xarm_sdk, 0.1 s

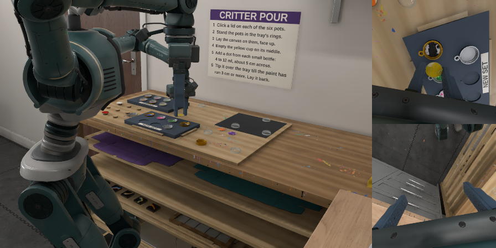R 325 -261 302, 0 0 -100, 0 100 0, 110. L 352 307 74, 0 1 -100, -94 -35 0, 31. Base. Camera 300 -1020 500, 5 94 -34, 100 -5 2
right.set_servo_cartesian([324.6, -260.7, 301.6, 180.0, 0.0, 180.0])
right.set_gripper_position(850)
left.set_servo_cartesian([352.3, 306.7, 73.7, -180.0, 0.3, -69.3])
left.set_gripper_position(239)
base.move(0.0, 0.0, 0.0)

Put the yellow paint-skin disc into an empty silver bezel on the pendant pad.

right.set_servo_cartesian([324.6, -260.7, 302.0, 180.0, 0.0, 180.0])
left.set_servo_cartesian([326.9, 278.7, 71.7, -180.2, 0.1, -46.8])
left.set_gripper_position(219)
base.move(-0.2, -0.1, 0.0)
